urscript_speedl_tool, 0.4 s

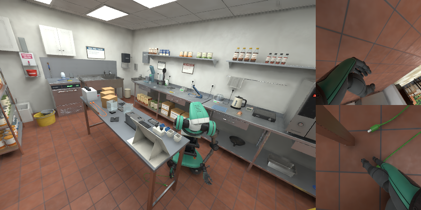R 420 1598 1204, 81 59 -5, -57 77 -27, 47, tips 69 87 87, 34 144 97, 5 154 101, -23 148 93, -50 124 82. L 845 1465 1010, 30 -7 -95, 0 -100 7, 30, tips 15 -24 124, 21 -69 125, 4 -70 125, -12 -70 122, -28 -72 109. Base. Camera 1679, 4 38 92, 100 -9 0

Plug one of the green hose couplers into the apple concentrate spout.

speedl(in_tool([0.000, 0.000, 0.000, 0.00, 0.00, 0.00]), a=5) # right
rq_move(125) # right
set_thumb([0.000, 0.000, 0.000]) # right
set_index([0.000, 0.000, 0.000]) # right
set_middle([-0.001, 0.012, -0.016]) # right
set_ring([0.000, 0.000, 0.000]) # right
set_little([0.000, 0.000, 0.000]) # right
speedl(in_tool([0.000, 0.000, 0.000, 0.00, 0.00, 0.00]), a=5) # left
rq_move(174) # left
set_thumb([0.000, 0.000, 0.000]) # left
set_index([0.000, 0.000, 0.000]) # left
set_middle([0.000, 0.000, 0.000]) # left
set_ring([0.000, 0.000, 0.000]) # left
set_little([0.000, 0.000, 0.000]) # left
set_base([-0.035, 0.013, 0.033])
